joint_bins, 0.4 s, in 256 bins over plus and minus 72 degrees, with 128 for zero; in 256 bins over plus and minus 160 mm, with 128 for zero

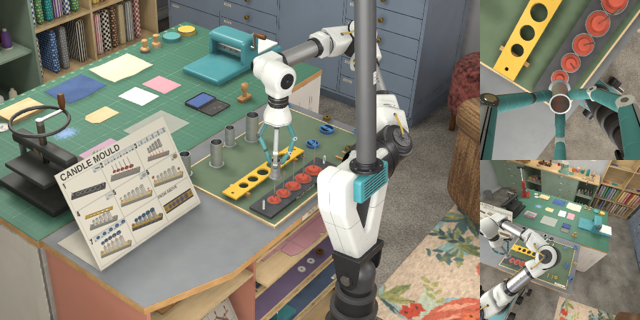R joints 134 38 -102 120 -60 86 73, 358 -63 1029, 0 0 -100, -100 -9 0, 24, tips 0 -19 198, 16 10 199, -15 9 199. Torso joints 255. Base. Camera -770 1438 2275, 54 -64 -55, -76 -65 1

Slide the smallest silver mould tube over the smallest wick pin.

125 128 126 130 125 125 129 14 128 128 128 128 128 128 128 128 128 128 128 128 128
